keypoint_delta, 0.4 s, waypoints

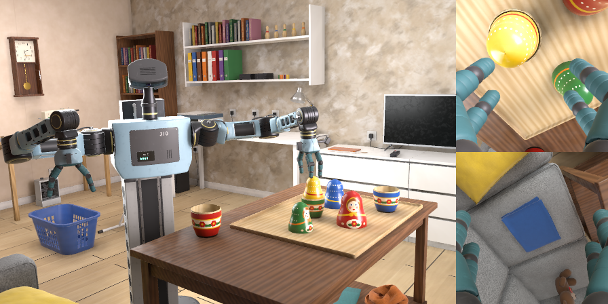R -513 344 1407, 0 100 0, 93 0 37, 112, tips 19 -66 131, 19 66 131, -19 66 131, -19 -66 131. L 308 383 1723, 6 100 1, 26 0 -97, 70, tips 18 43 131, 19 -43 131, -19 -42 131, -19 43 131. Base. Camera 1339, -1 17 99, 100 3 0

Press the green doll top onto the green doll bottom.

R500500500 L417536379552491509549492517t500500500i500499500m500499500r500501500 B500500500
